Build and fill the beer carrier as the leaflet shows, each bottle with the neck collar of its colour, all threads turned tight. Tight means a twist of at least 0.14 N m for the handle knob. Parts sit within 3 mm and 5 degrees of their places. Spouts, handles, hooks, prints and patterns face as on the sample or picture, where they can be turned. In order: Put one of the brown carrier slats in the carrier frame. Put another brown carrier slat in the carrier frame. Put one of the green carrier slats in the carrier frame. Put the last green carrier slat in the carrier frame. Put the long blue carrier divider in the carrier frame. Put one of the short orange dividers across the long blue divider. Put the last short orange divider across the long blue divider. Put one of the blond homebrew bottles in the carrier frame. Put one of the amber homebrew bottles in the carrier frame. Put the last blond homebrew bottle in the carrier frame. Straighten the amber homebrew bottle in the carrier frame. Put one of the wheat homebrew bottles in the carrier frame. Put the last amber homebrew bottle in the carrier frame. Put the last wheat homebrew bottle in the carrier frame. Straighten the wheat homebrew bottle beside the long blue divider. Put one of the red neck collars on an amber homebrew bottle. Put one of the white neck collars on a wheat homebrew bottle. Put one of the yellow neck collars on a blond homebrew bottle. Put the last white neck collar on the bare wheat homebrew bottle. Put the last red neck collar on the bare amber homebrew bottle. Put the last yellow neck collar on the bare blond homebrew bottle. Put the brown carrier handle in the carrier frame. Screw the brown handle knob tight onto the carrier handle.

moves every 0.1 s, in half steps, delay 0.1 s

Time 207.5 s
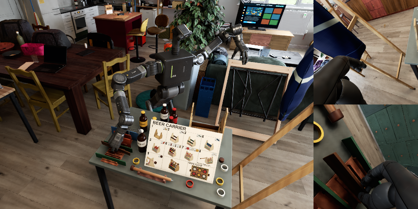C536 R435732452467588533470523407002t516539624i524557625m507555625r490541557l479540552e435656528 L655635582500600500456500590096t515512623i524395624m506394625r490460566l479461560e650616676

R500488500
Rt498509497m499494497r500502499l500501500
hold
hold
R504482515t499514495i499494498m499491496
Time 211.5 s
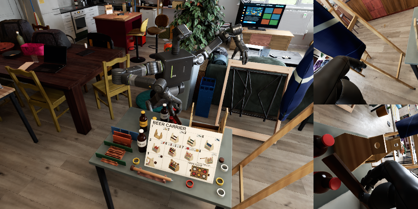C536 R532691487506590457594510532001t516539624i524556625m507555625r490543556l478542551e437645528 L655635582500600500456500590096t515512623i524395624m506394625r490460566l479461560e650616676

R568504476504460501500
R566504477504464501500
R544502486502478500500
hold
R498498500498498498500i499495498m498490495
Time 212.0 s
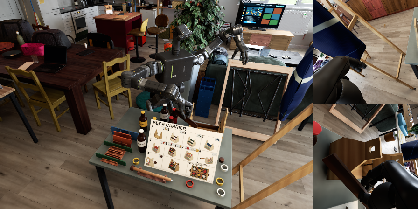C536 R549692482517592464579509561001t516539624i524556625m507555625r490543556l478542551e455644517 L655635582500600500456500590096t515512623i524395624m506394625r490460566l479461560e650616676

hold
hold
hold
hold
hold
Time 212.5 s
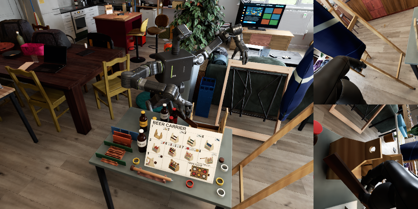C536 R548692482519591463579508561001t515539624i524556625m505555625r490543556l478542551e454644517 L655635582500600500456500590096t515512623i524395624m506394625r490460566l479461560e650616676

R498500500
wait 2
R498498500
hold
R515500496500492500500
R544502490502476502500e554498478
R569506486504464503500e588504466
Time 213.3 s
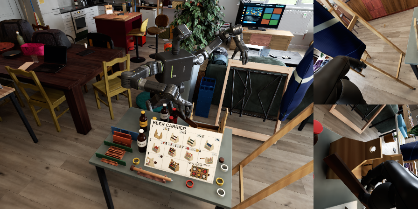C536 R549692481519591464578508562001t515539624i524556625m505555625r490543556l478542551e455645516 L655635582500600500456500590096t515512623i524395624m506394625r490460566l479461560e650616676

R581508486504460501500e600508468
R580512490504460501500e605516475
R580510493502460500500e612516480
R571516498502462500500t498516494e609520488
R565518499502462500500e612518496
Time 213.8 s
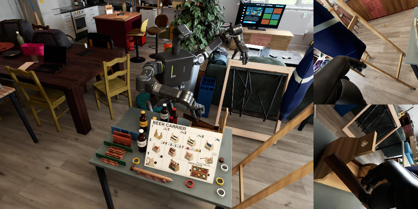C536 R570695478529592475551507585001t515539624i524556625m505555625r490543556l478542551e482647509 L655635582500600500456500590096t515512623i524395624m506394625r490460566l479461560e650616676

R557522498504462501500
R549528499502464500500
R535534499502470498500
R520536501500480498500
R508526499500490500500
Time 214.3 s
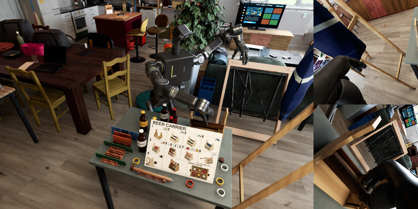C536 R584702479535593489521504598001t515540624i524556625m505555625r490543556l478542551e510654510 L655635582500600500456500590096t515512623i524395624m506394625r490460566l479461560e650616676

R500512500
hold
hold
hold
hold
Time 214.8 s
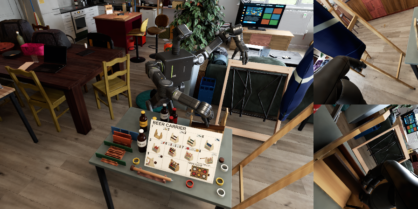C536 R586706479536593491517504599001t515540624i524556625m505555625r490543556l478542551e514656511 L655635582500600500456500590096t515512623i524395624m506394625r490460566l479461560e650616676

hold
R496496499
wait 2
R498496502
hold
R498498502
R497504508502500502500
R496510512506502503500m500489494
R497514510
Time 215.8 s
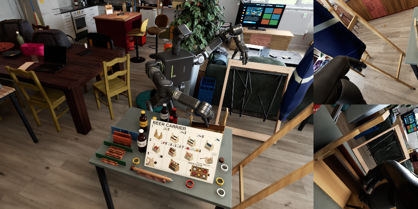C536 R586706479535593491517503599001t515540624i524556625m505555625r490543556l478542551e514656511 L655635582500600500456500590096t515512623i524395624m506394625r490460566l479461560e650616676

R497516506
R497520504
R496524501
R496528499
R498528500
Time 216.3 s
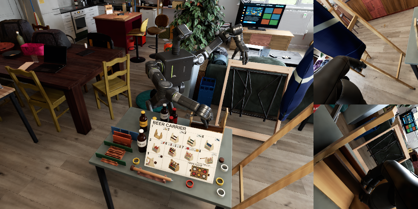C536 R586712481534594492517502598001t515539624i524556625m505554625r490543556l478542551e513659511 L655635582500600500456500590096t515512623i524395624m506394625r490460566l479461560e650616676

R500526502
R498522502
R497516504i498493498m500490495
R497506504
R496502497
